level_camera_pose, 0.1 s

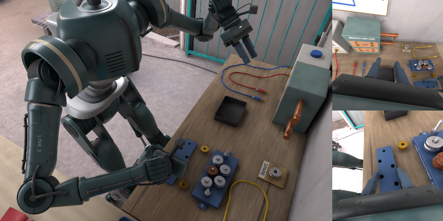R 32 752 486, 35 71 61, 87 0 -50, 52. L 281 488 726, 52 71 -47, -68 0 -74, 38. Base. Camera 768, -1 72 70, 100 2 0
R508688372535571561587500450052 L570622432552571453432500426038 B500500500

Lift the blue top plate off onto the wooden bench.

R508689372535571561587500450062
